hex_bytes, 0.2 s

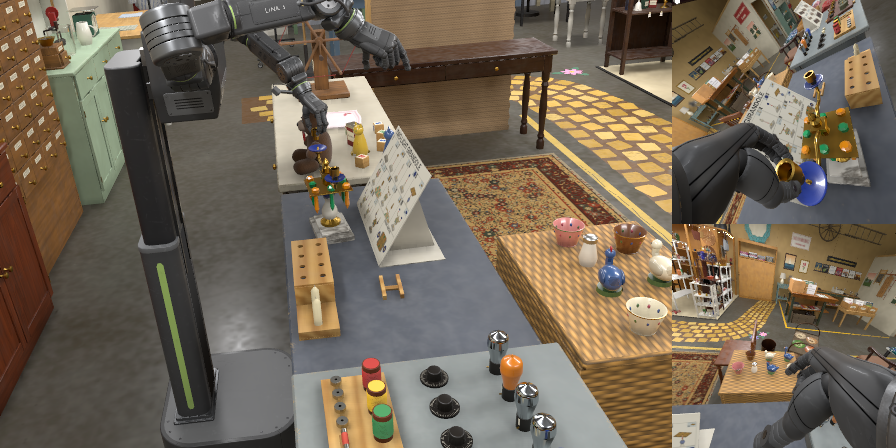R 84 338 1356, 17 87 45, 94 0 -35, 53, tips 12 -5 104, 12 84 105, 5 37 62, -8 34 55, -18 33 50. L -110 668 1930, -1 100 0, -77 0 64, 22, tips 13 -22 104, 20 -56 105, 5 -57 105, -9 -36 47, -18 -35 43. Base. Camera 961, -3 46 89, 100 7 0

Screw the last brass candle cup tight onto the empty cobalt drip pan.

80080080080080080058A8008008008008008008008008008008008008008008007FF80480B800800800E8B800800800800800800800800800800800800800800800800800800
